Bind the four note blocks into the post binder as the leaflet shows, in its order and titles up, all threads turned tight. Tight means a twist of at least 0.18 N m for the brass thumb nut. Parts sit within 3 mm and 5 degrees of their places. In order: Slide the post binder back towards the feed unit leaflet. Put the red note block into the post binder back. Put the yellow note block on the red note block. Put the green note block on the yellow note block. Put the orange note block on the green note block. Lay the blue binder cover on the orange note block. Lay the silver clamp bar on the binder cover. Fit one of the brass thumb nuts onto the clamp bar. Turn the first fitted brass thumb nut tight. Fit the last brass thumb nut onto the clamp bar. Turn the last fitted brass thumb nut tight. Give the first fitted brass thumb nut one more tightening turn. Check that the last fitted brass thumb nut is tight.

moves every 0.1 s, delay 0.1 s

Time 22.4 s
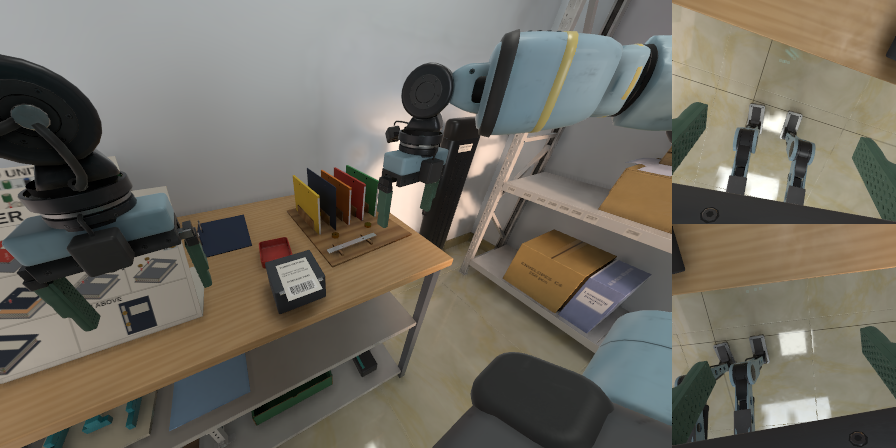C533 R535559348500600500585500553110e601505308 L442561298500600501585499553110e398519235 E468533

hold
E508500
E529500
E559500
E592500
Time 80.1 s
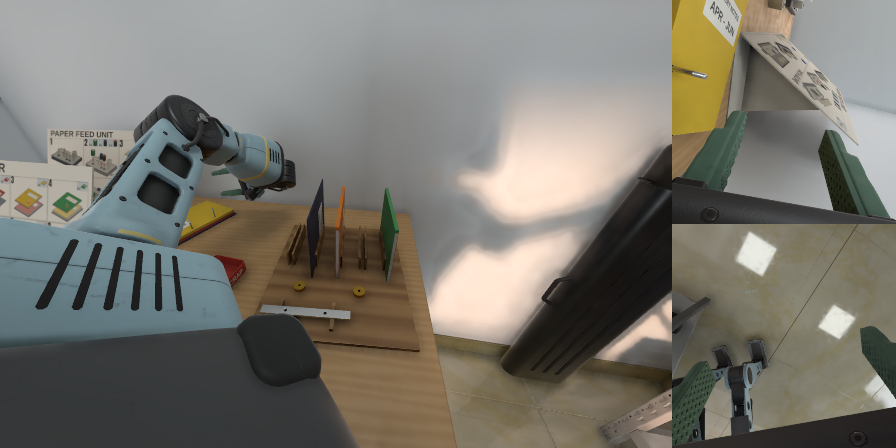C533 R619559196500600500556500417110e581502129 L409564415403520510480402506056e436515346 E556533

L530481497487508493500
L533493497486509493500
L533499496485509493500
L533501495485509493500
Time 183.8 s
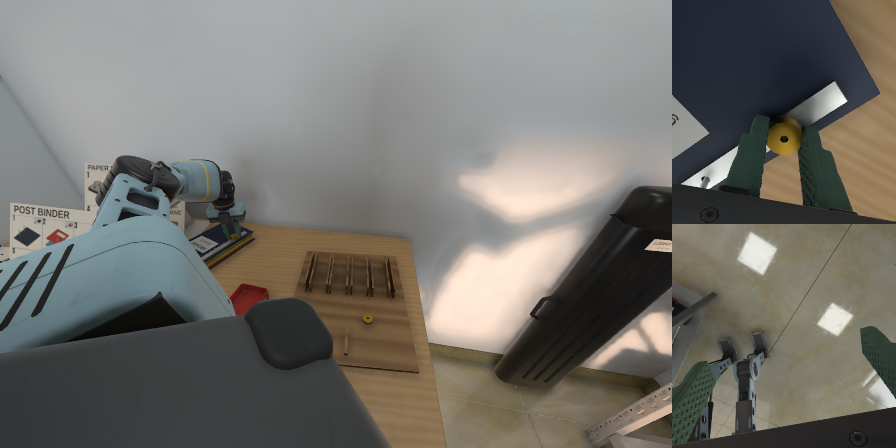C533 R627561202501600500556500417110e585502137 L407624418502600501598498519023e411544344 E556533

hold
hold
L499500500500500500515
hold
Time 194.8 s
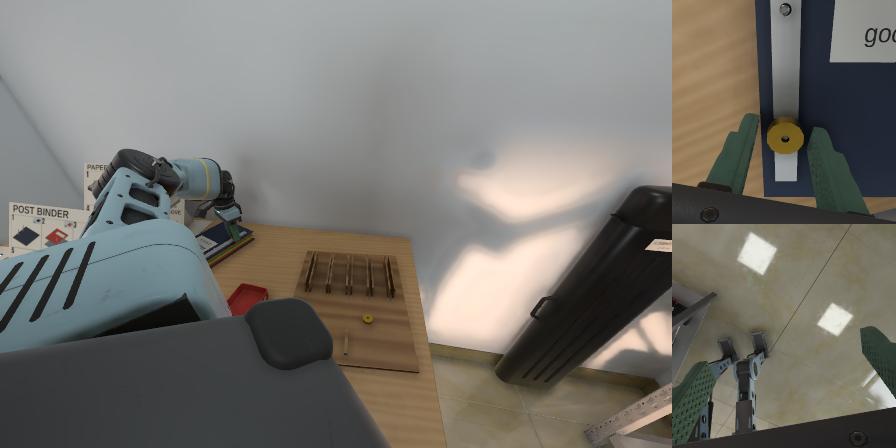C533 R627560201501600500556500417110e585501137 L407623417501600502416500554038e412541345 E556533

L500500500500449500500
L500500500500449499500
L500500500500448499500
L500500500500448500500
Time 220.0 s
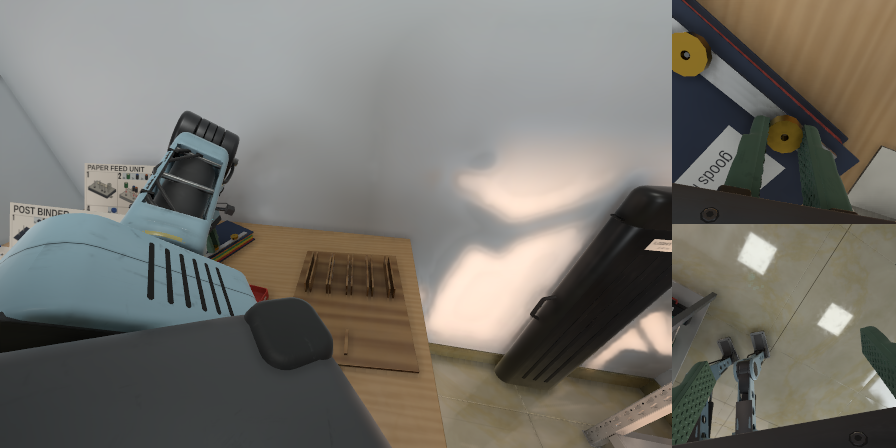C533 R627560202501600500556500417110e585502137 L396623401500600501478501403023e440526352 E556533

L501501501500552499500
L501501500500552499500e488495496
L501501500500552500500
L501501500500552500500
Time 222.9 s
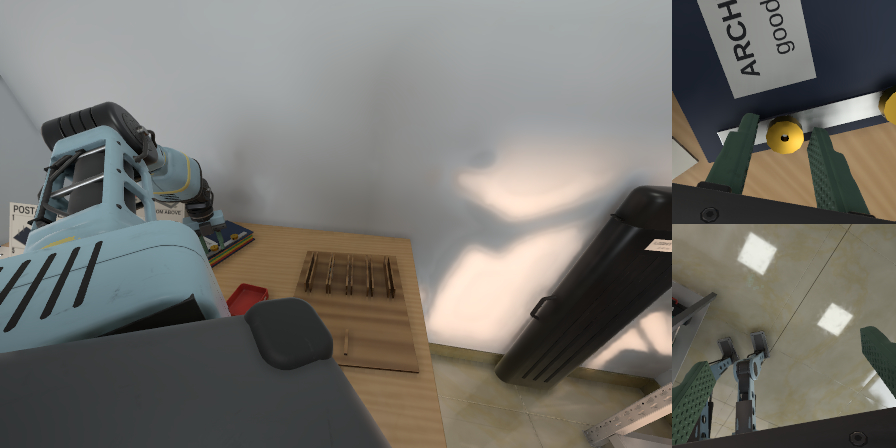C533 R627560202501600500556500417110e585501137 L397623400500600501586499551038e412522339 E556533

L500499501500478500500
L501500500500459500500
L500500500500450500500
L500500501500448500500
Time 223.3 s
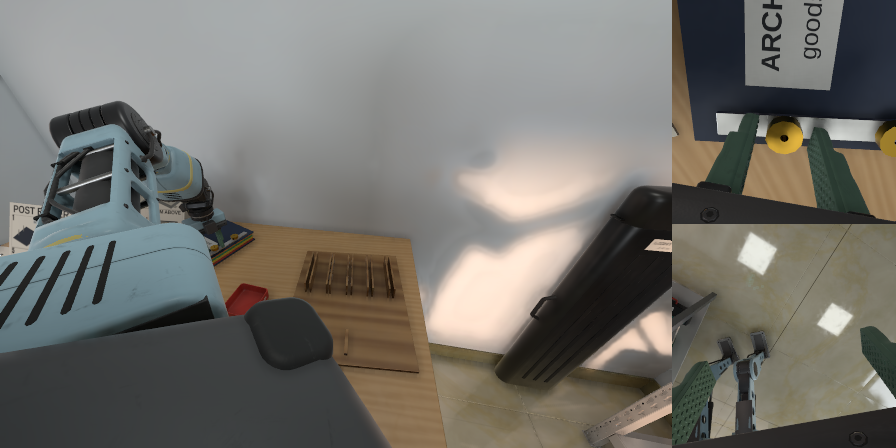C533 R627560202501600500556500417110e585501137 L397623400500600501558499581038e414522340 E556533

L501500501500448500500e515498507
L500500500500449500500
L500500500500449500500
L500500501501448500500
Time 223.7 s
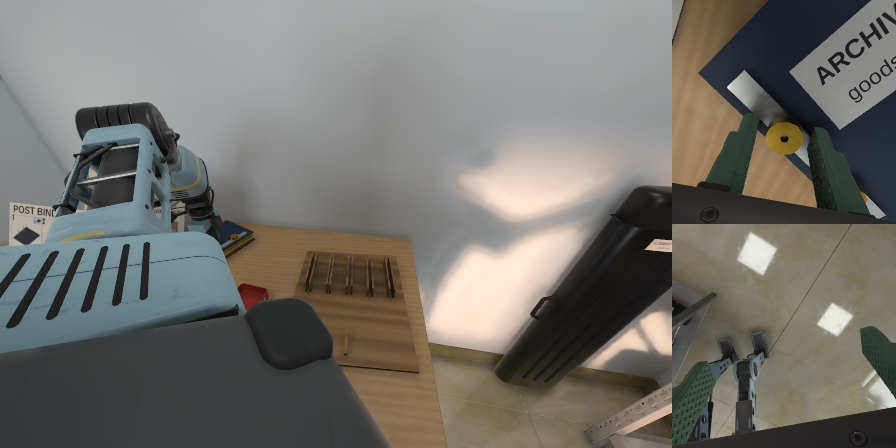C533 R627560202501600500556500417110e585501137 L397623401500600501474499596038e421521344 E556533

L500500501501448500500
L500500500500449500500e516501507
L500500500500449500500
L499500501500448500500
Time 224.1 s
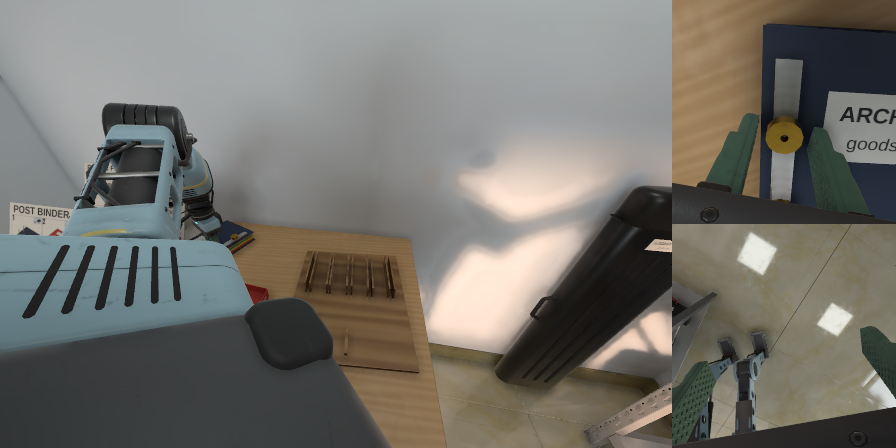C533 R627560202501600500556500417110e585502137 L397623401500600501418499558038e426521346 E556533

L499500500500448500500
L499500500500449500500
L500500500500449500500e515505506
L500500500500448500500
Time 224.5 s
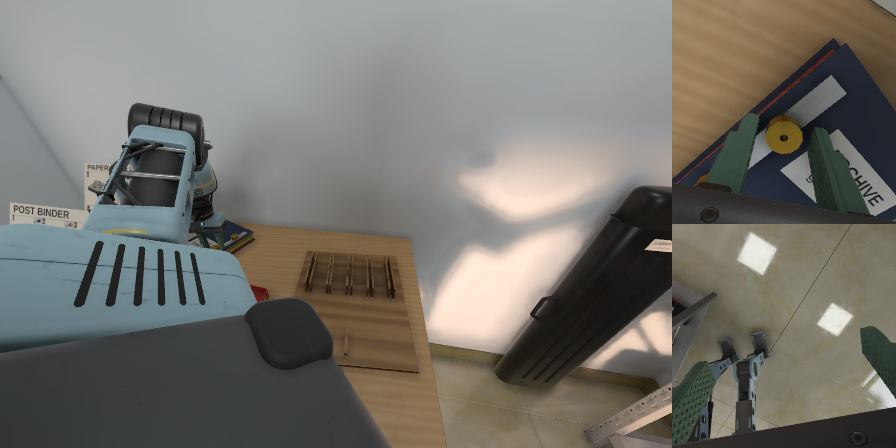C533 R627560202501600500556500417110e585501137 L397623401501600501401501483038e431523348 E556533

L500500500500448500500
L499500500500449500500
L499500500500449500500
L499500499500449501500e515508506
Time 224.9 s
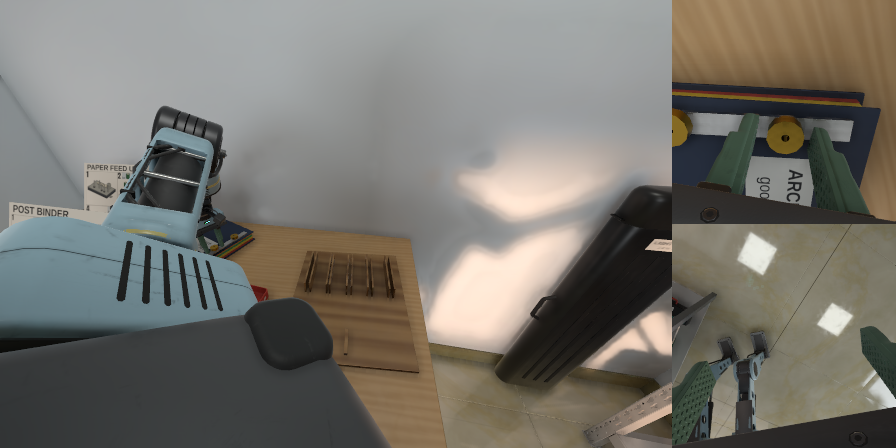C533 R627560201501600500556500417110e585501137 L396623401501600501450502413038e438525351 E556533

L500500499500448500500
L500500499500448500500
L500500499500448500500
L500500499500448500500
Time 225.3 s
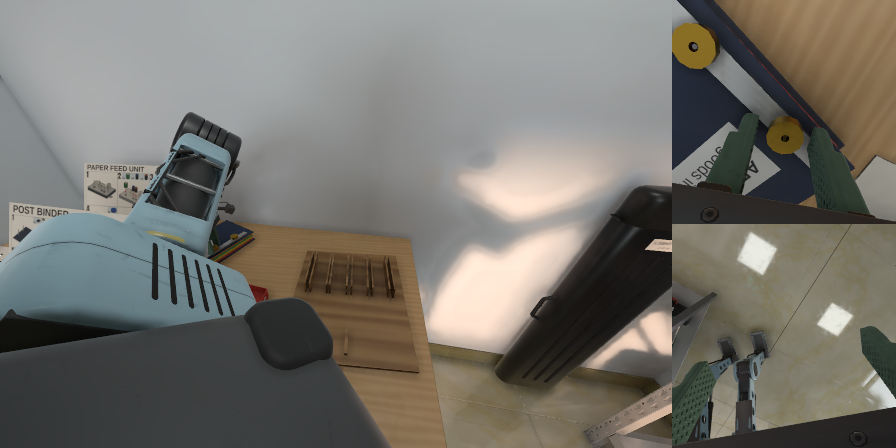C533 R627560202501600500556500417110e585501137 L396623401500600501517501401038e442528353 E556533

L500500500500449500500e512510504
L500500500500449500500
L501500500500449500500
L501501499500448500500
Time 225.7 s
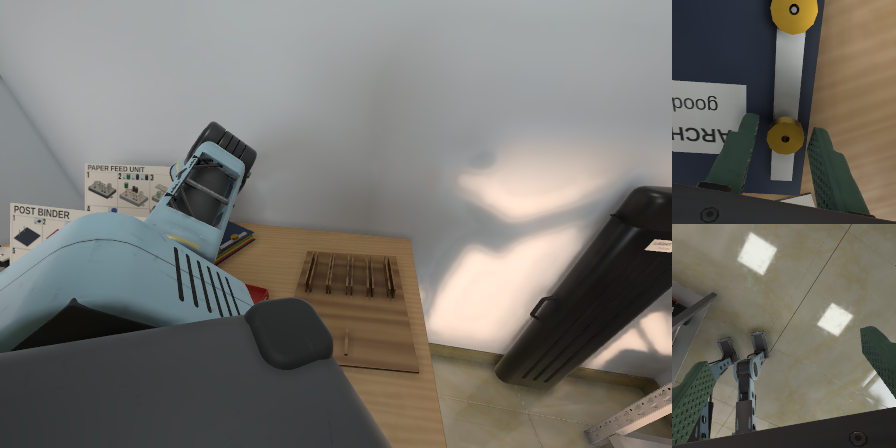C533 R627561202501600500556500417110e585502137 L396623401500600501582500442038e447532354 E556533

L500500500500448500500e510510502
L500500500500448500500
L501500501500449500500
L501500500500452500500
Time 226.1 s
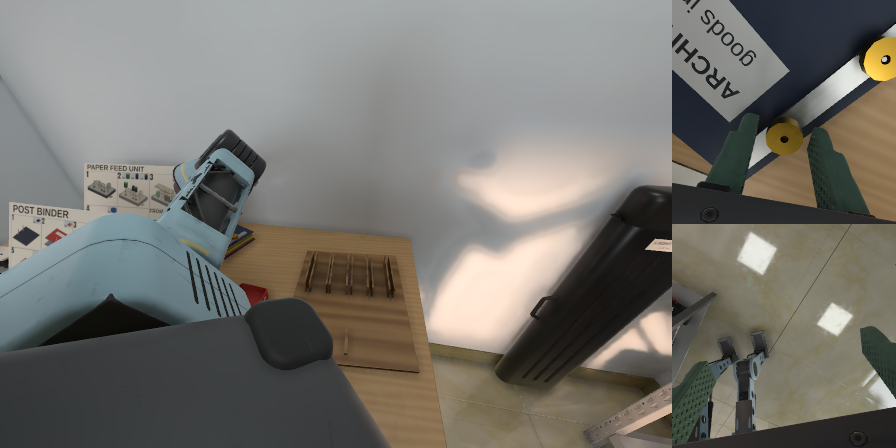C533 R627560201501600500556500417110e585501137 L397623400500600501599500517038e451535355 E556533

L500500500500470500500
hold
hold
L500500500500500500500
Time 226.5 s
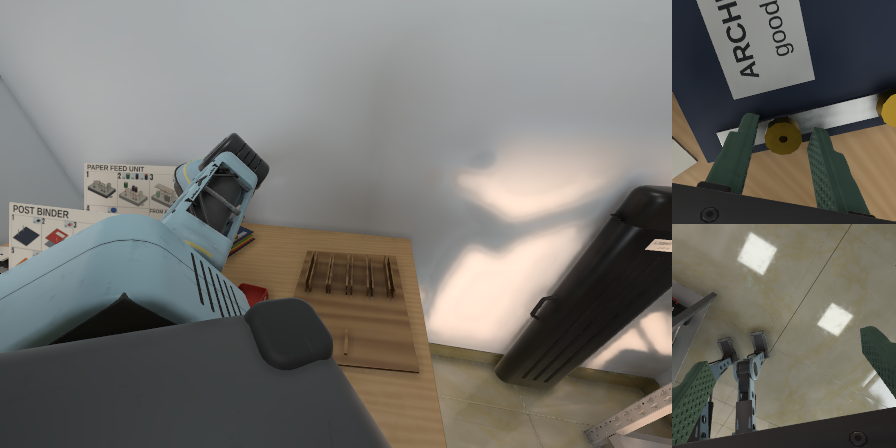C533 R627560201501600500556500417110e585501137 L397623401500600501586499551038e452537356 E556533

hold
hold
L500500500500500500462
hold
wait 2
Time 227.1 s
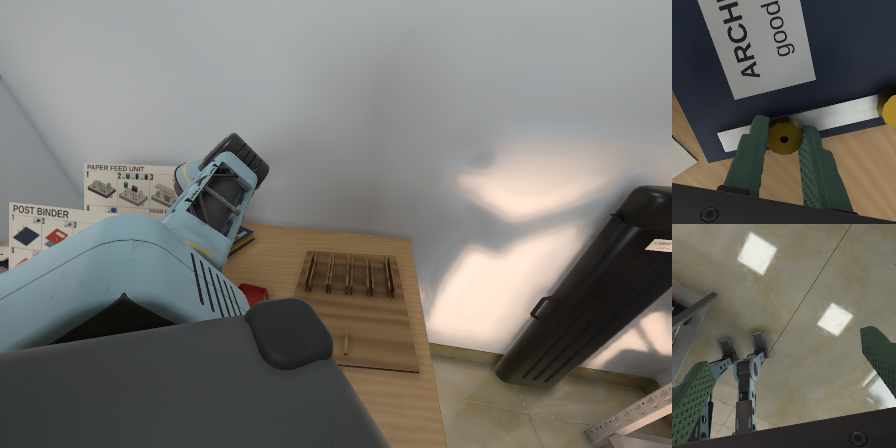C533 R627560201501600500556500417110e585501137 L397623401500600501586499551023e452537356 E556533

L500500500500504500500
L500500500500522500500e499499500
L500500500500541500500
L500500500500550500500
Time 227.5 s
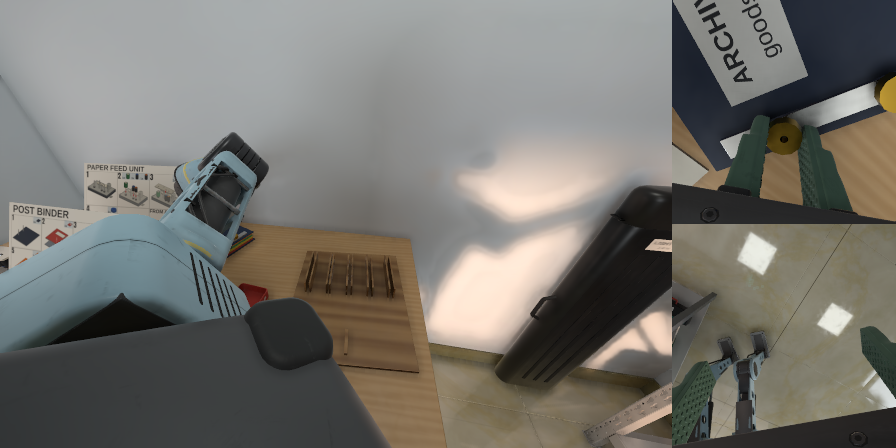C533 R627560201501600500556500417110e585501137 L397623401500600501598500521023e451536355 E556533

L500500500500552500500e493493499
L501500500500552500500
L501500500500552500500
L501500500500552500500e492492498
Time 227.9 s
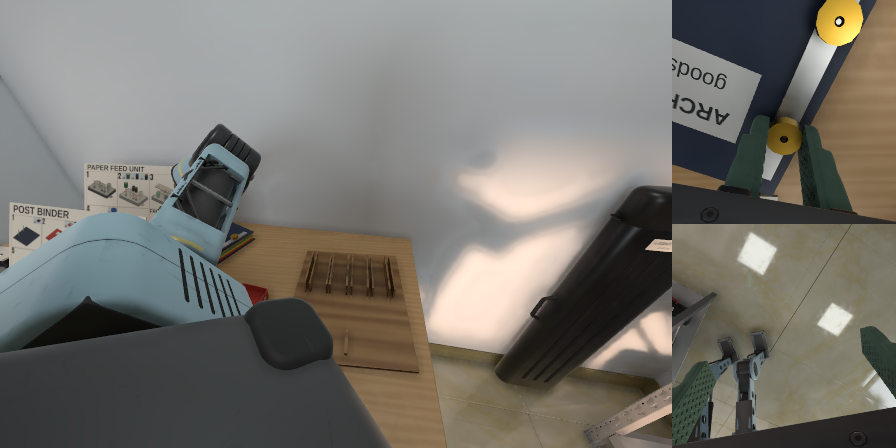C533 R627560202501600500556500417110e585501137 L397623401500600502584501446023e448532354 E556533

L501500500500552500500
L501500500499552500500
L501500500499552500500e491493497
L501501499500552500500
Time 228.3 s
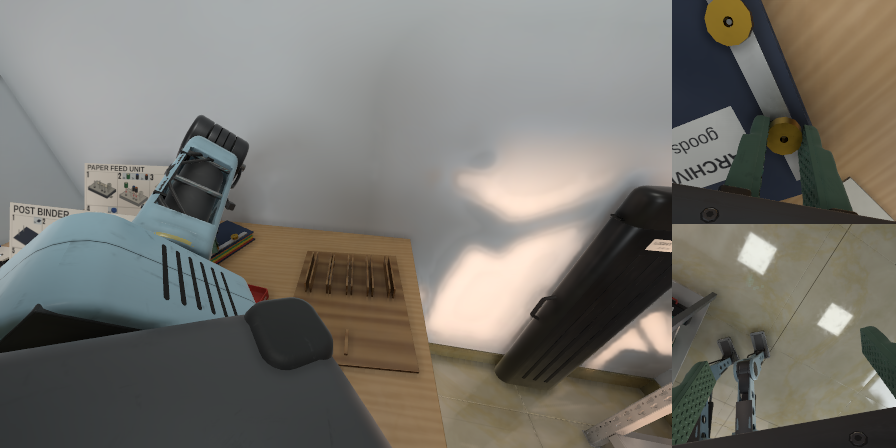C533 R627560202501600500556500417110e585502137 L397623401500600501521501402023e444529353 E556533

L501501499500552500500
L501501499499552499500
L501501499499552499500e489495496
L501501499500552500500
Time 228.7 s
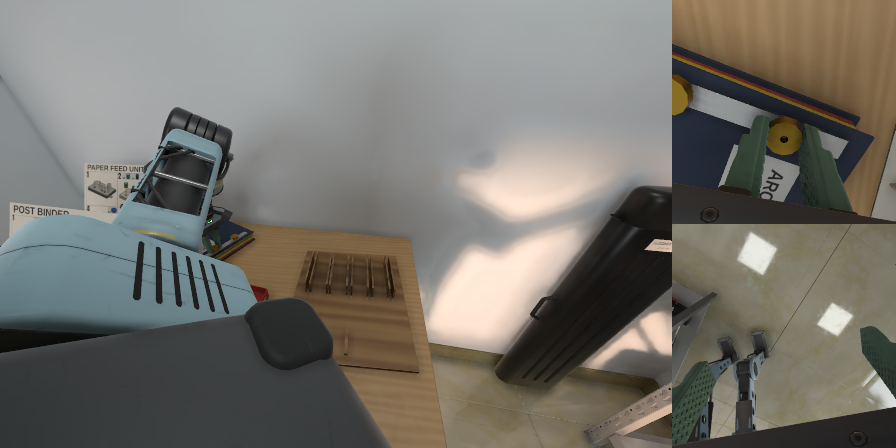C533 R627560202501600500556500417110e585502137 L397623401500600502454501411023e440526352 E556533

L501501499500552500500
L501501499499552500500
L501501499499552500500
L501501499499552500500e488496495
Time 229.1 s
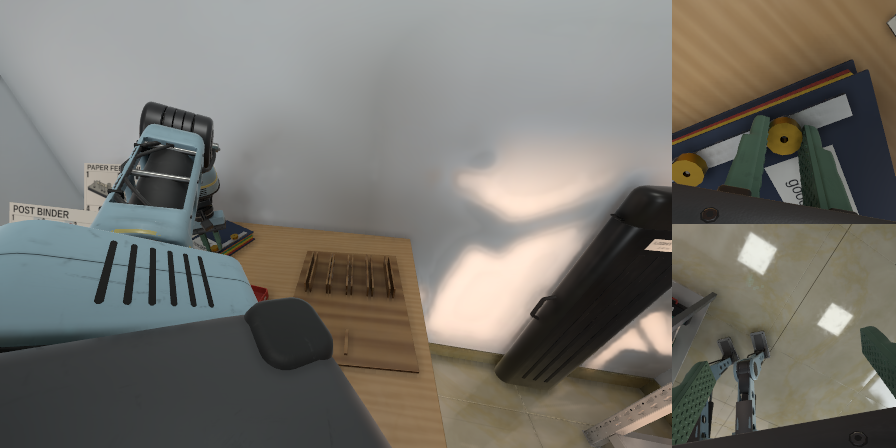C533 R627560202501600500556500417110e585501137 L397623401500600502402500480023e433522349 E556533

L501501499499552500500
L500501499499552500500
L500501499499552500500
L500501499499552500500
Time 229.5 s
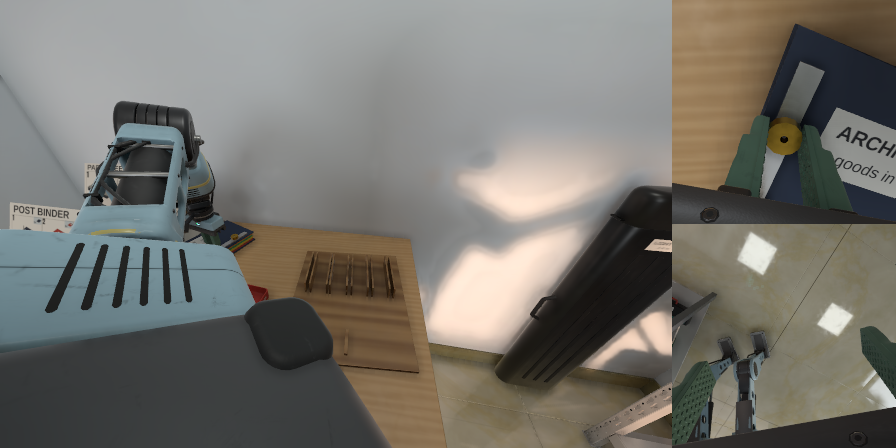C533 R627560202500600500556500417110e585502137 L397623401500600502417499556023e426521346 E556533

L500501499499552500500e488500495
L500501499499552500500
L500501499499552500500
L500501499499552500500
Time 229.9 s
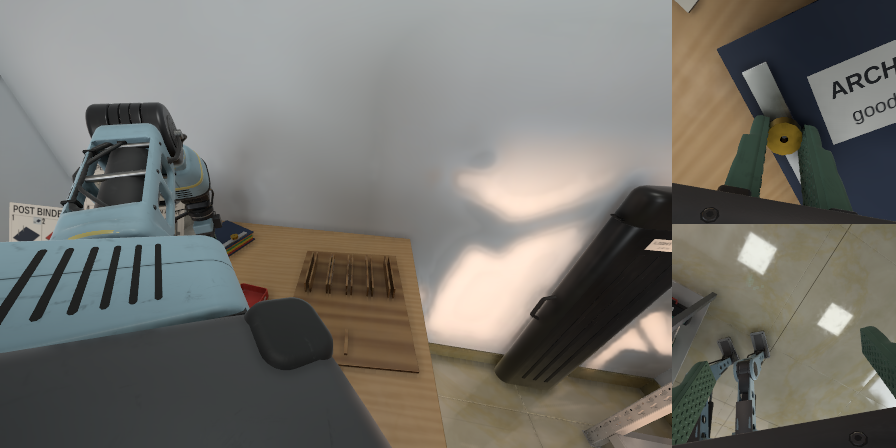C533 R627560202500600500556500417110e585501137 L397623401500600502481498598023e420521343 E556533

L500501500499552500500
L500501500499552500500e489503496
L500501500499551500500
L500501500499551500500
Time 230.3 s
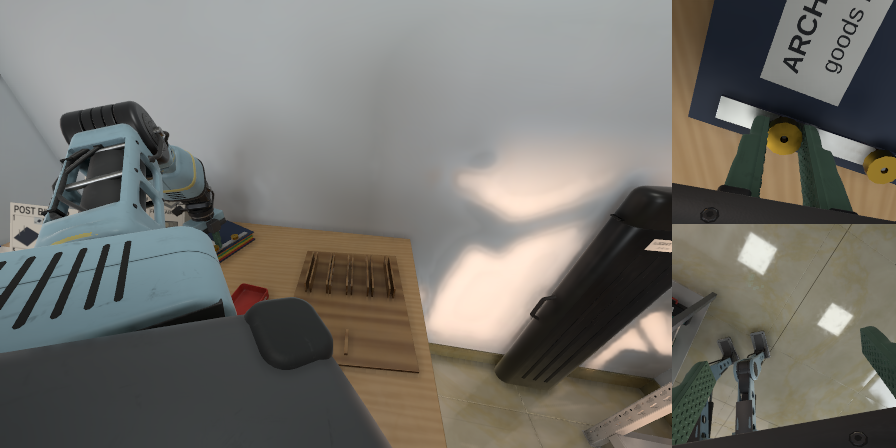C533 R627561202501600500556500417110e585502137 L397624401500600502548498588023e416521342 E556533

L500501500499548500500
L500501500499530500500
L500501500499511500500
hold
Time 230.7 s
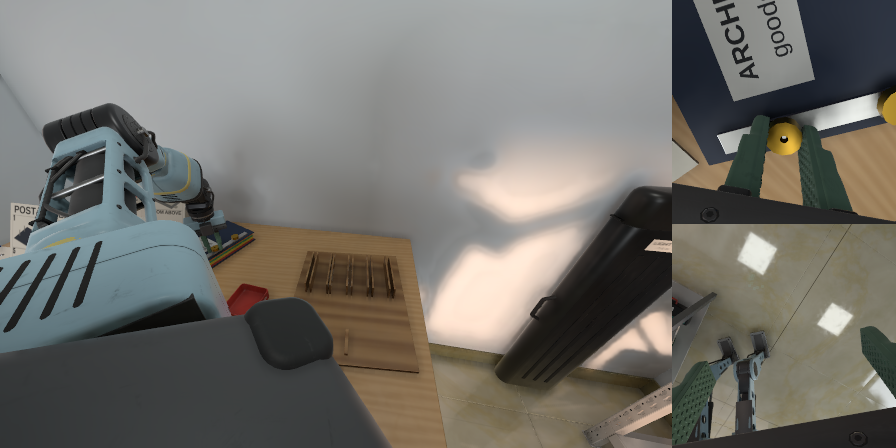C533 R627561202501600500556500417110e585502137 L397624401500600502588499548023e412523340 E556533

hold
L500501500500499500515
hold
hold
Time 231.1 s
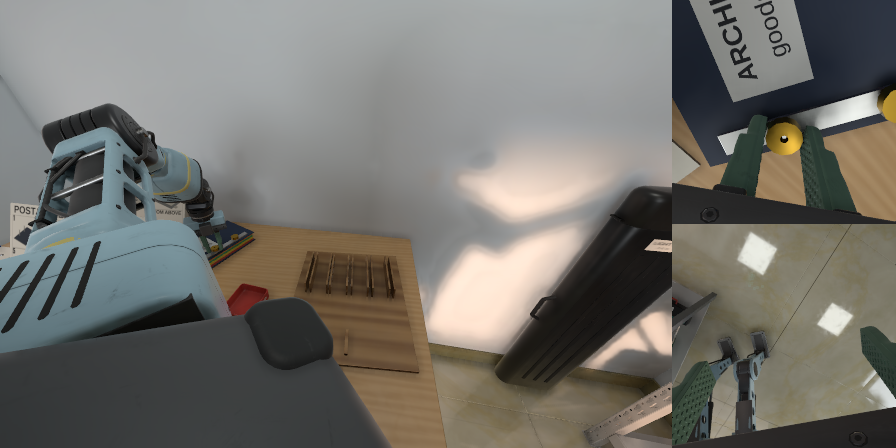C533 R627561202501600500556500417110e585502137 L397624401500600502588499548034e412523339 E556533

hold
L500499500500496500500
L500499500500478500500
L500499500500459500500
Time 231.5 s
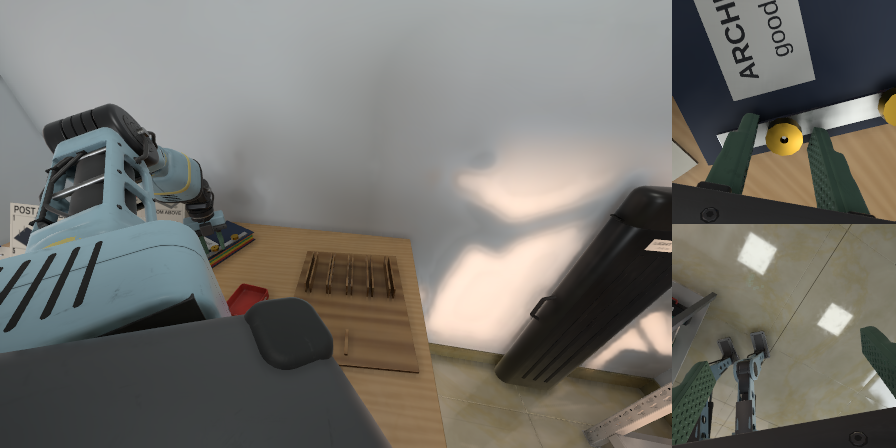C533 R627561202501600500556500417110e585502137 L397624401500600501580499560038e413523340 E556533

L500500500500450500500e514497507
L500500500500448500500
L500500500500448500500
L500500500501449500500
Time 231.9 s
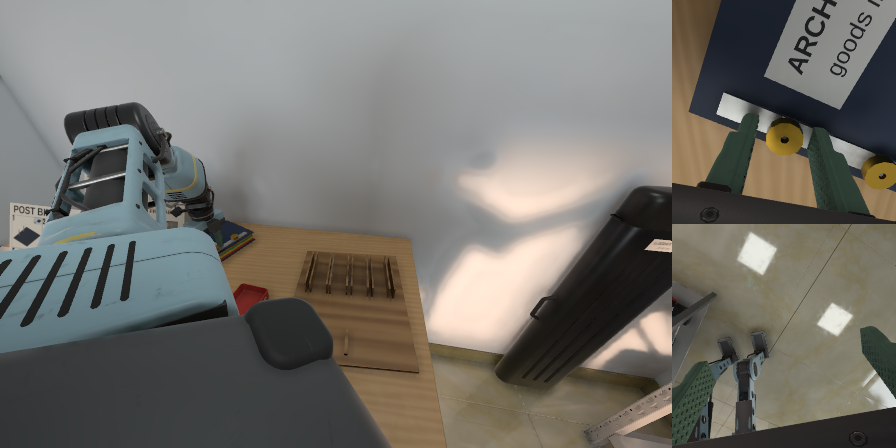C533 R627561202501600500556500417110e585502137 L397624401500600501525499597038e417522342 E556533

L500500500501449500500
L500499500500448500500
L500499500500448500500e516501508
L500500500500449500500
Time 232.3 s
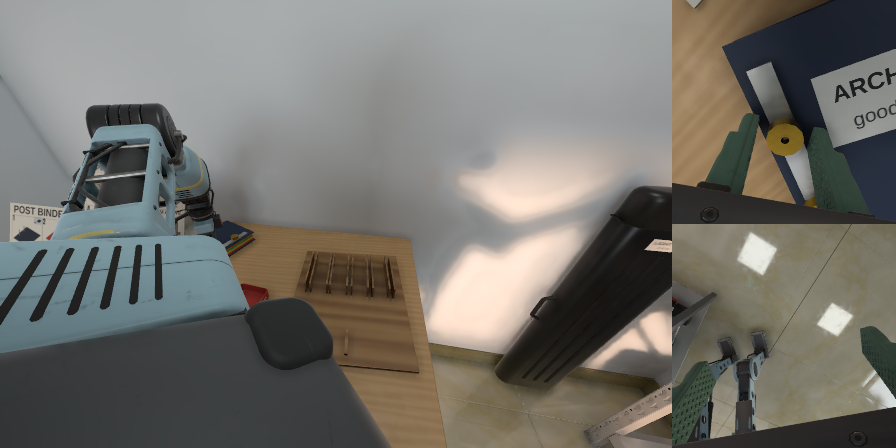C533 R627561202501600500556500417110e585502137 L397623401500600501441499580038e424521345 E556533

L500501500500449500500
L500500500500448500500
L500500499500448500500
L501500500500449500500
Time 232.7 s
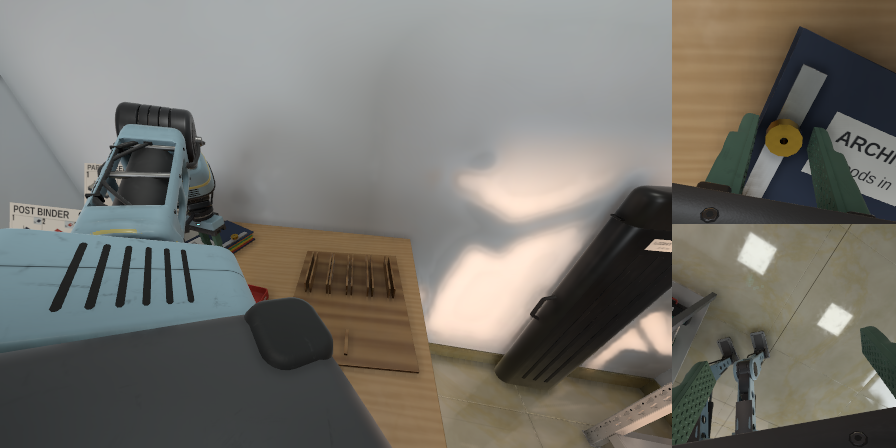C533 R627560202501600500556500417110e585501137 L397624400500600501401500515038e430522348 E556533

L501500500500449500500e516504506
L500500500501449500500
L500500500500448500500
L500499500500448500500
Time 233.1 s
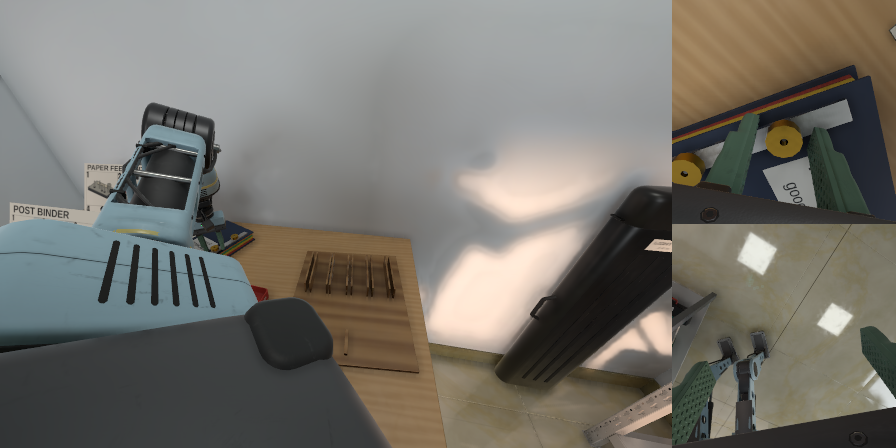C533 R627560202501600500556500417110e585501137 L397624400501600501420501441038e436524350 E556533

L500499500500449501500e515507506
L500500500500449500500
L500500500500448500500
L500500500500448500500
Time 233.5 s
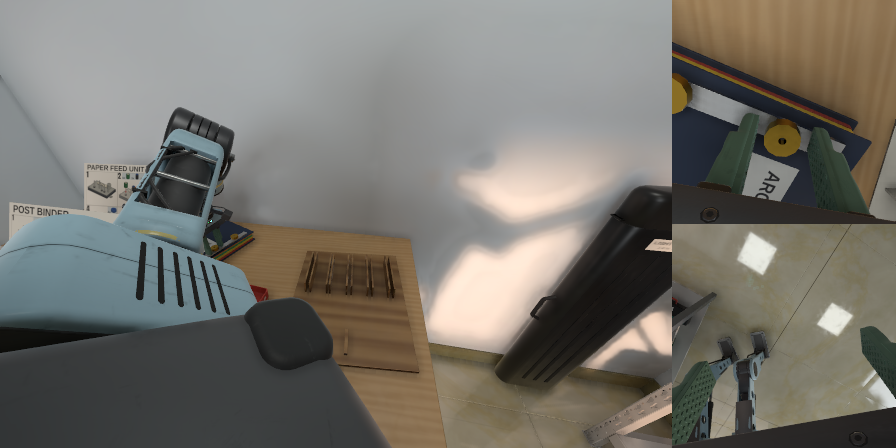C533 R627560202501600500556500417110e585501137 L397623400500600501485502401038e441526352 E556533

L499500500500449500500e514511505
L499500500500449500500
L500500501500448500500
L500500500500448500500
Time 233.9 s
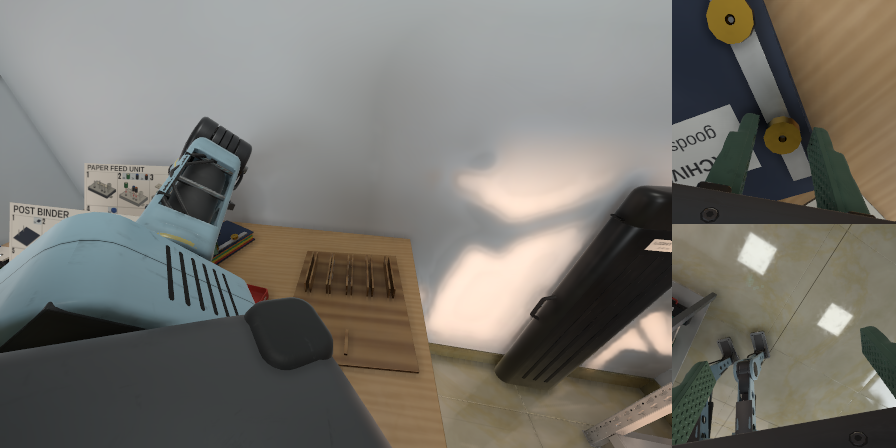C533 R627560202501600500556500417110e585501137 L397623401500600501559501419038e446531354 E556533

L500500500500449500500
L500500500500449500500
L500500500500448500500e509511503
L500500500500448500500
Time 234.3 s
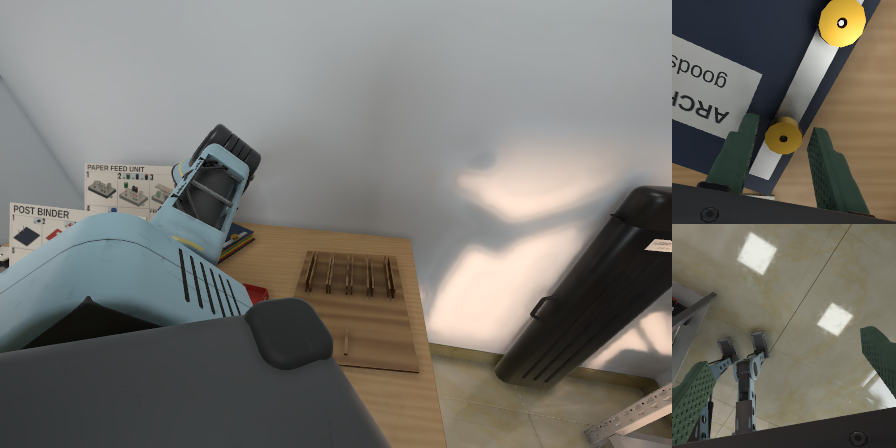C533 R627560202501600500556500417110e585502137 L397623401500600501597500475038e449533355 E556533

L500500500500449500500
L500500500500452500500
L499500499500470500500
hold
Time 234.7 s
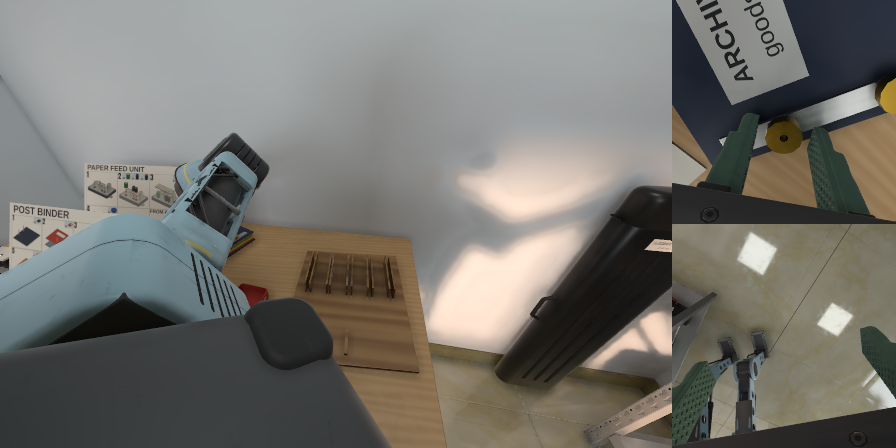C533 R627560202501600500556500417110e585502137 L397623400500600501588499547038e452537356 E556533

L500500500500498500500
hold
hold
L500500500500501500462
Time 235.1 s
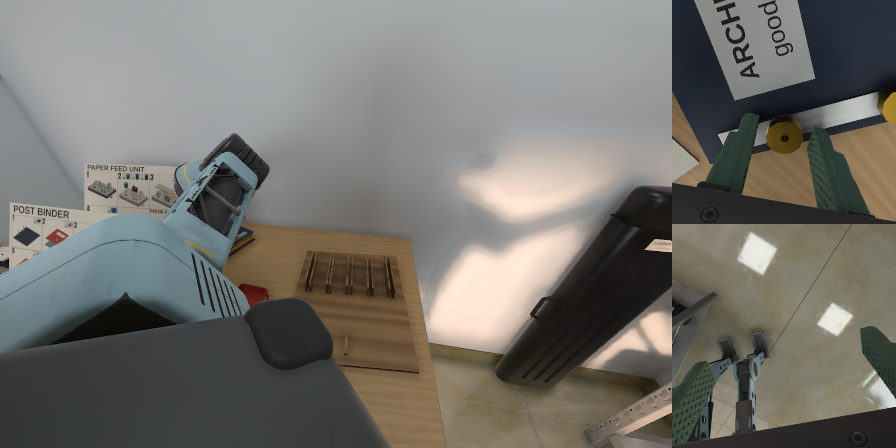C533 R627560202501600500556500417110e585502137 L397623400500600501587499549038e452537356 E556533

hold
hold
hold
L500500500500503500500e501501500
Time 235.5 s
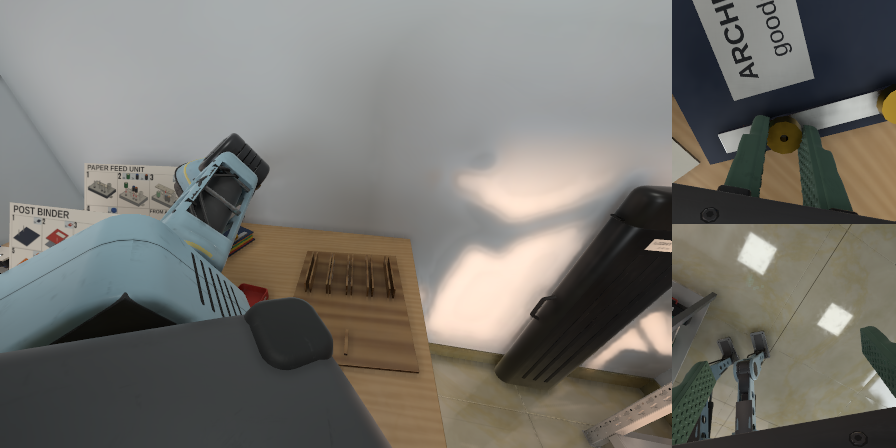C533 R627560202501600500556500417110e585502137 L397623401500600501588499548023e452537356 E556533

L500500500500522500500e499499500
L500500499500542500500
L500500499500550500500e495491498
L500500499500551500500
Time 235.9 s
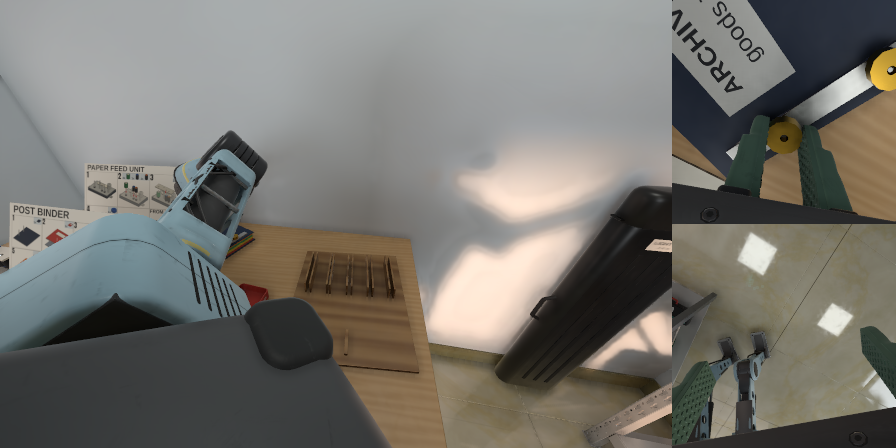C533 R627560202501600500556500417110e585501137 L397623400500600501600500508023e451536355 E556533

L500500499500551500500
L500500500500552500500e493493498
L500500500500552500500
L500500500500552500500
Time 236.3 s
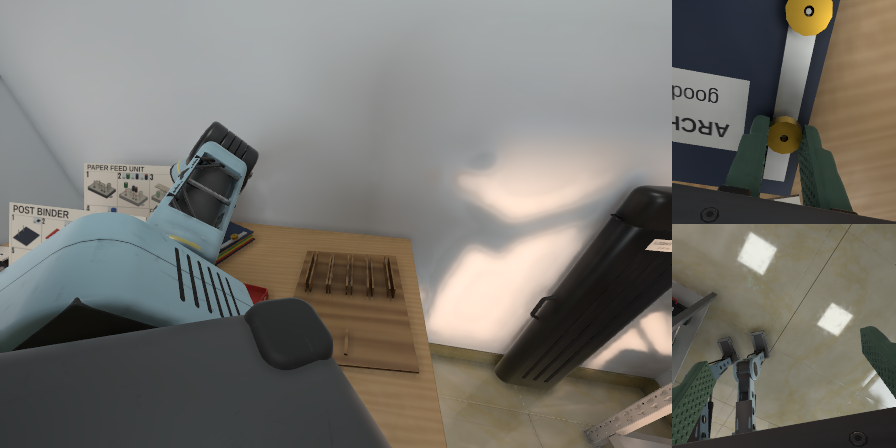C533 R627560201501600500556500417110e585501137 L397623401500600502570501429023e447531354 E556533

L500500499499552500500
L500501499499552500500e492492496
L500501499500552500500
L500501499500551500500
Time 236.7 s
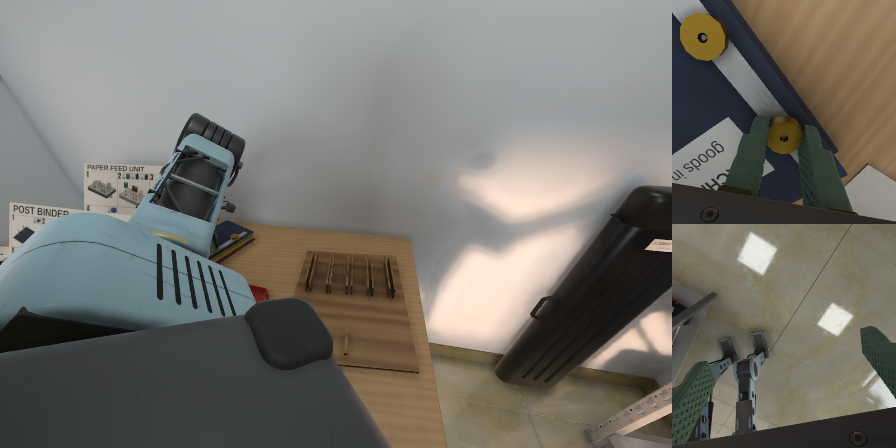C533 R627560202501600500556500417110e585501137 L397623401500600502498502400023e442527353 E556533

L500501499500551500500e490493496
L500501499499552500500
L501501499499552500500
L501501499500552500500
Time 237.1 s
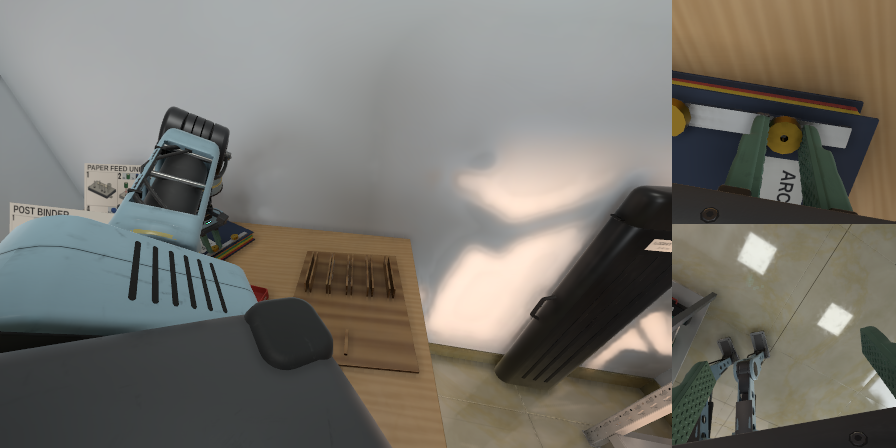C533 R627561202500600500556500417110e585502137 L397623401500600502428501430023e437525351 E556533

L500501499500552500500e489495496
L500501499499551500500
L500501499499551500500
L500501499499552500500
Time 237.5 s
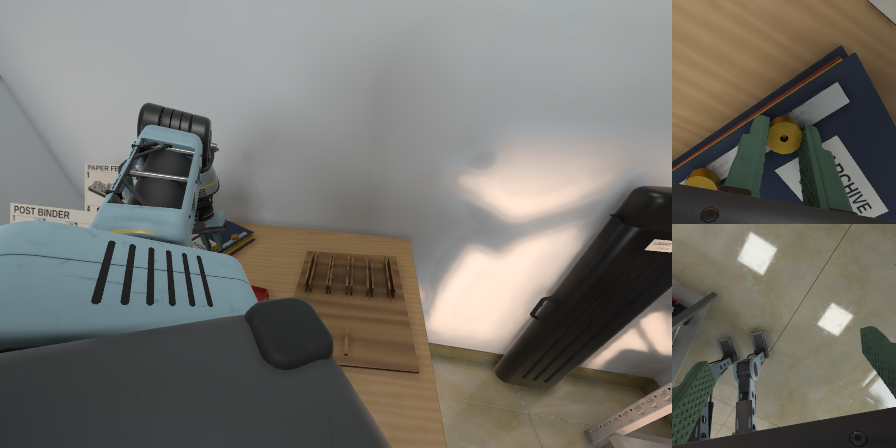C533 R627561202500600500556500417110e585502137 L397624401500600502400500501023e432523349 E556533

L500501499499552500500
L500501499499551500500
L500501499500551500500e488499495
L500501499500552500500
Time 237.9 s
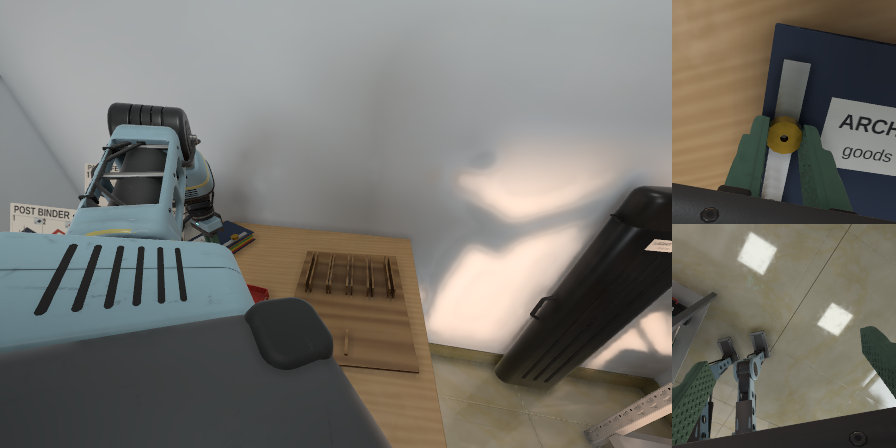C533 R627561202501600500556500417110e585502137 L397623401500600502430499571023e426521346 E556533

L500501499499552500500
L500501499499551500500
L500501499499551500500
L500501499499552500500
